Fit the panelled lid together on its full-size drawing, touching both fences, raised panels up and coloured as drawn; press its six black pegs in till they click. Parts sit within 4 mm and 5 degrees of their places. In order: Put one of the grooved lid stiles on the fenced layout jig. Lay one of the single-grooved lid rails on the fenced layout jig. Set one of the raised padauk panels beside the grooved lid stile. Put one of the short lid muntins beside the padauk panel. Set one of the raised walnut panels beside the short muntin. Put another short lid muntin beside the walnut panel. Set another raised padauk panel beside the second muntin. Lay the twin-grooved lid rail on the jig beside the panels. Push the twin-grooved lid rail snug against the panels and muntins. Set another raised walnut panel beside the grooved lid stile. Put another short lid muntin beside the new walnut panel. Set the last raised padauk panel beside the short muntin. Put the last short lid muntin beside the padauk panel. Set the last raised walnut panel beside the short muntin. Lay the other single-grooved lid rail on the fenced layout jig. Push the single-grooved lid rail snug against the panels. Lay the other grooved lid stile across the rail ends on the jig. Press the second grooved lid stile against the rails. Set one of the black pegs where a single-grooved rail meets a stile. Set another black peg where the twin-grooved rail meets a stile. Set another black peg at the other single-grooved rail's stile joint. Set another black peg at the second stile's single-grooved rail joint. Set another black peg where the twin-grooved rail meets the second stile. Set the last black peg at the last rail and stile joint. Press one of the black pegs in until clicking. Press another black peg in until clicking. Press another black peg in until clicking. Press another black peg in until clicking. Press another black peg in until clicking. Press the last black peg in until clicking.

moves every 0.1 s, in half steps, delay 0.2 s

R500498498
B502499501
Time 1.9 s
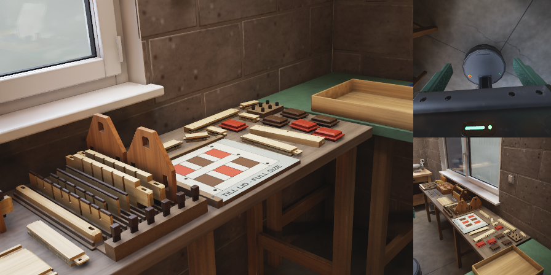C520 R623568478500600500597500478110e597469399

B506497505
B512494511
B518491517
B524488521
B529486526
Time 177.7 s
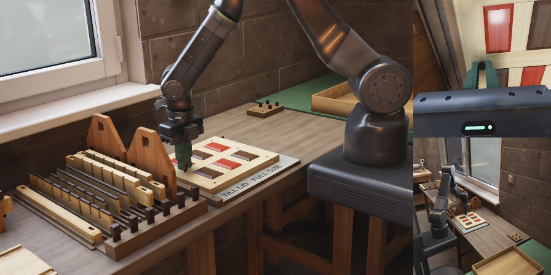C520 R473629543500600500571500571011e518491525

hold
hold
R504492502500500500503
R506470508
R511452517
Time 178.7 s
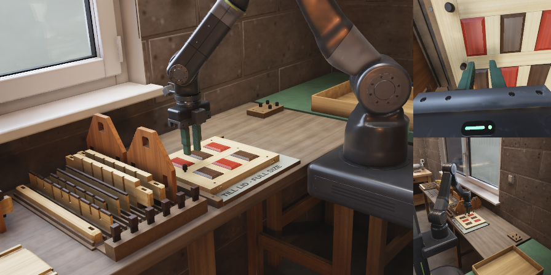C520 R479622556500600500571500571025e525487531

R551500591
R551500591
R551500591
R551500591
R551500589
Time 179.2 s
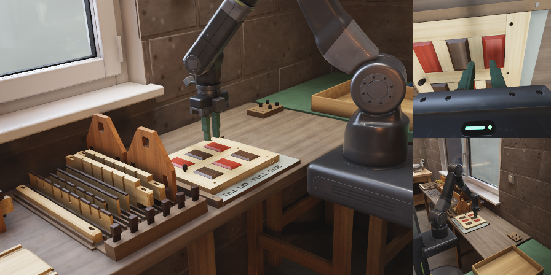C520 R493622581500600500571500571025e530486545

R551500589
R549500592
R549500592
R551500589
R551500589
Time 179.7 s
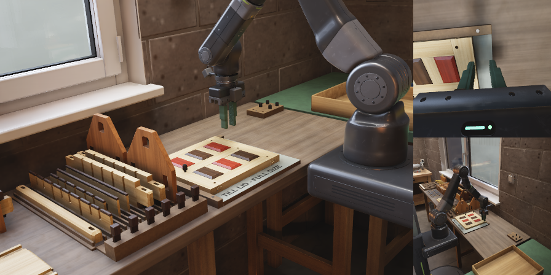C520 R506623606500600500571500571025e535488561

R549500590
R549500590
R549498590
R549500590
R549500590
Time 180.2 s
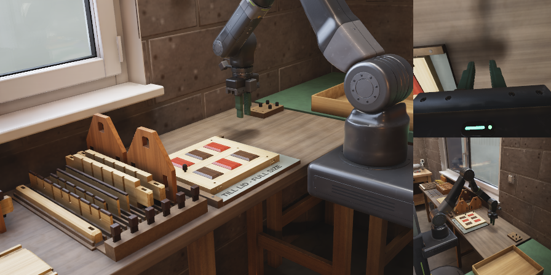C520 R519623630500600500571500571025e542492576

R549500590
R549500590
R549500590
R549500590
R549500590
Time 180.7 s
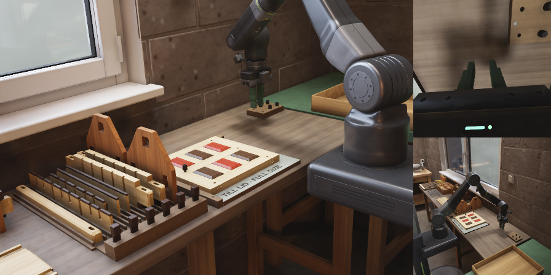C520 R533623655500600500571500571025e549499590

R547500588
R540498576
R533498558
R518498531
R504498508
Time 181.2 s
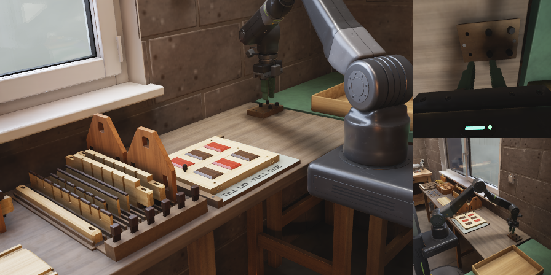C520 R545623678500600500571500571025e556510603

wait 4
R500498496
hold
R500498496
hold
hold
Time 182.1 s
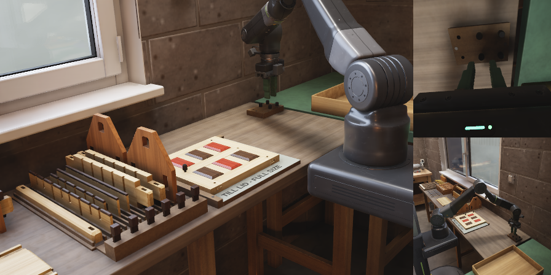C520 R546624681500600500571500571025e557512605

R498516498
R498536498
R498546498
R500538496
R500522496
hold
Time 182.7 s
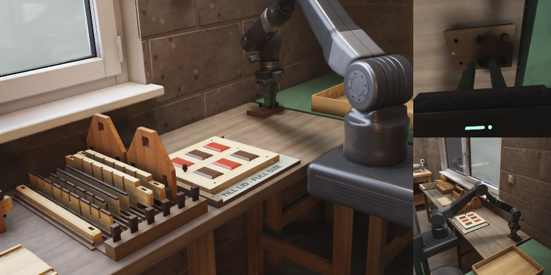C520 R546631681500600500571500571025e556515607

hold
R500498498500500502475
hold
hold
hold
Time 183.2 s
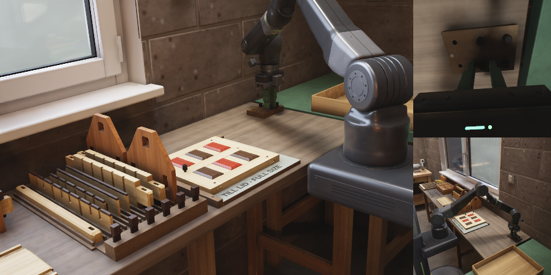C520 R546633681499600500571500571025e556517608

hold
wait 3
R500464498
R500432492
R492422468
R481436441
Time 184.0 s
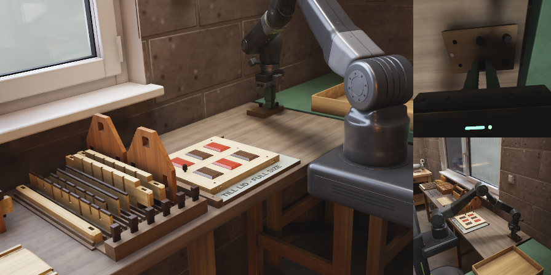C520 R546631681499600500571500571011e556516608

R472460419
R467486404
R465498398
R464498396
R466498396
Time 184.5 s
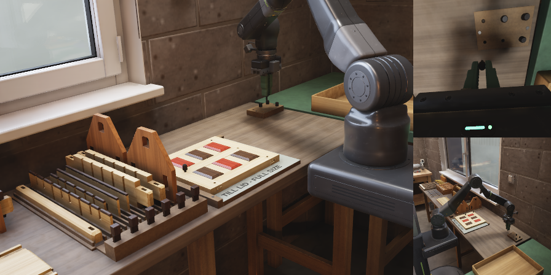C520 R540618665499600500571500571011e555500594

R467498398
R467498398
R467500398
R467500398
R465498398
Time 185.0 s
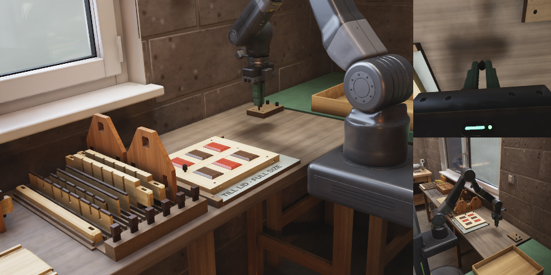C520 R531618637499600501571500571011e550489579

R465498398
R467498398
R467498398
R467498398
R467500398
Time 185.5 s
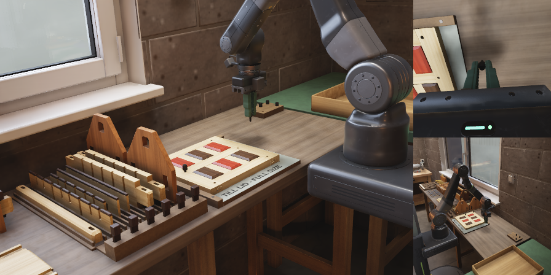C520 R521618610500600501571500571011e546483563

R467500400
R467498400
R467498398
R467498398
R467500400
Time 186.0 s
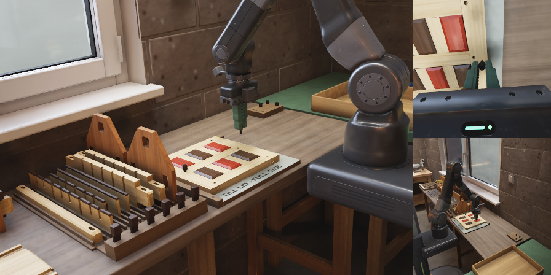C520 R511618582500600501571500571011e542479547

R467500400
R467498400
R467498400
R467500400
R467502400
